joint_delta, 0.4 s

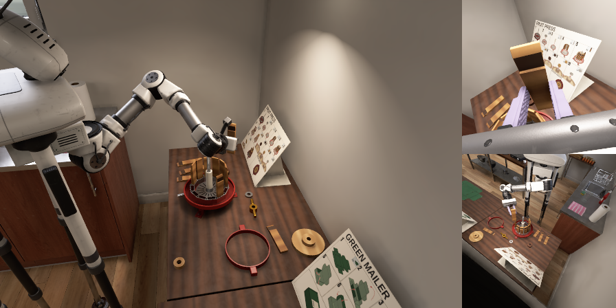R joints -15 121 98 116 117 111 -125, 730 -196 1131, 77 47 -42, 52 -85 0, 32. Torso joints 670. Base. Camera 119 -953 1730, 52 64 -57, 78 -62 2

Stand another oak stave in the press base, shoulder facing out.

R500499501499501499501468 B389503498
